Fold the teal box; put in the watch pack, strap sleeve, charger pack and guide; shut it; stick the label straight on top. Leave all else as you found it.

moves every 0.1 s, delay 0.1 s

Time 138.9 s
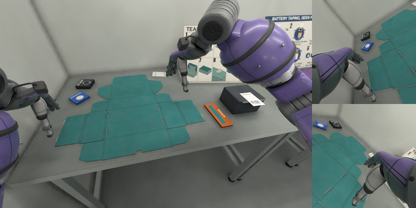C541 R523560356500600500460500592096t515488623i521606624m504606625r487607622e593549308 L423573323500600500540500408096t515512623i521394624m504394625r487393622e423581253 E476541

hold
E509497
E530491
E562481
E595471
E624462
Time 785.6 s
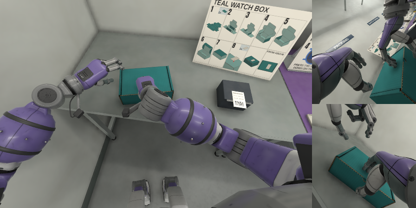C560 R491614331495597525478475594055t514512624i521582625m504581625r488583621e566596271 L464595343538567564435568467056t515489625i524418625m506418625r490460566e403585237 E494560

Rm500500501
R500503500
Rm500500501
hold
hold
Rm500501501
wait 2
R500496501
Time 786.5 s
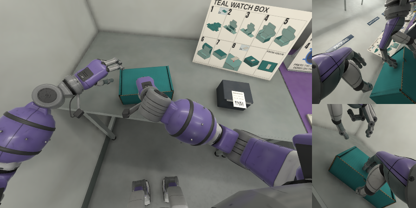C560 R491615331495597525478474594055t514512624i521582625m504582625r488583621e566597271 L464595343538567564435568467056t515489625i524418625m506418625r490460566e403585238 E494560

R501491501
R503488500501500501500
R506489498503500501500m500500499
R508491497505500501500
R507491498505500501500e511498498
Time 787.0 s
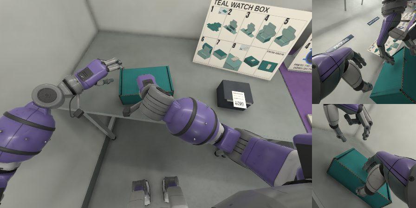C560 R492611331494596527478473594055t514512624i521582625m504582626r488583621e567596271 L464595343538567564435568467056t515489625i524418625m506418625r490460566e403585237 E494560

R506492498504500501500
R507492499504500501500
R507492498504500501500
R507491498505500501500
R507492498505500502500
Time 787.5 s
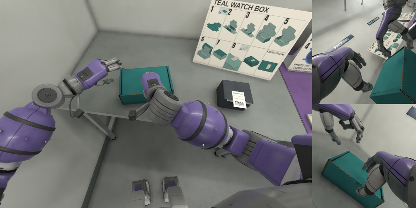C560 R496605330492593536479464591055t514512624i521582625m504582625r488583621e573595269 L464595343538567564435568467056t515489625i524418625m506418625r490460566e403585237 E494560

R507493497504500502500
hold
R501498500501500500500
hold
R500500500
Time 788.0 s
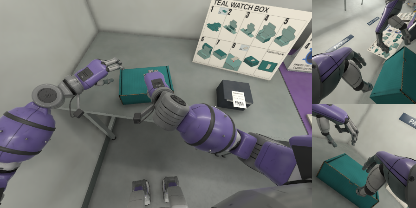C560 R498603330490591540480459589055t514512624i521582625m504582625r488583621e576595267 L464595343538567564435568467056t515489625i524418625m506418625r490460566e403585237 E494560

R503500499501501500500t501503500i500497500m500497500r500497500
R515500497505503500500t501509500i500492500m500492500r500492500
R529500495510506501500t501504500i500498500m500499500r500494500e528495481
R536500493512507502500t501514498i500493499m500497499r500494500
R537499492513507502500t500502500i500497500m500497500
